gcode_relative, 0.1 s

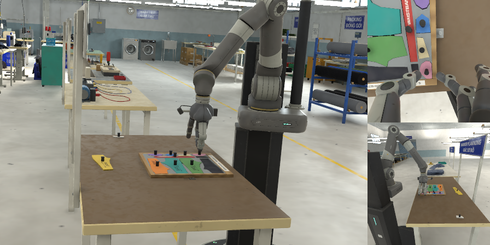R 275 -278 59, -4 -1 -100, -98 -18 4, 35, tips 0 -30 176, 30 112 166, 0 28 178, -30 111 167. Base. Camera 2287 -248 524, -98 -5 -19, -6 100 6

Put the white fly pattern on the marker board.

G91 G1 X-10.1 Y-15.4 Z5.9 A0.1 B0.1 C-2.4 S37.3
M100 (index) 0.0 2.1 -1.9
M100 (ring) 0.0 1.7 -1.2
